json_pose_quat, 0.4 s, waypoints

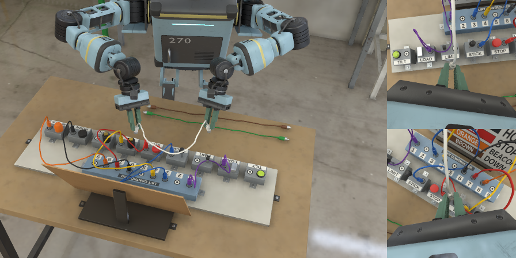R 606 -202 160, 45 13 -88, 47 -88 11, 13. L 589 62 159, 45 -16 -88, -53 -84 -13, 13. Base. Camera 1686 -52 1234, -71 4 -71, 1 100 4
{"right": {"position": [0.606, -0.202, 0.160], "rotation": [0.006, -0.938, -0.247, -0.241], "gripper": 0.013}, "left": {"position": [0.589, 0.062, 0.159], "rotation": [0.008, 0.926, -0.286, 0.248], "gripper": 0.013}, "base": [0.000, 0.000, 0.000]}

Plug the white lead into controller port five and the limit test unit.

{"right": {"position": [0.705, -0.182, 0.119], "rotation": [0.061, -0.929, -0.161, -0.328], "gripper": 0.000}, "left": {"position": [0.644, 0.031, 0.117], "rotation": [0.062, 0.918, -0.206, 0.332], "gripper": 0.000}}
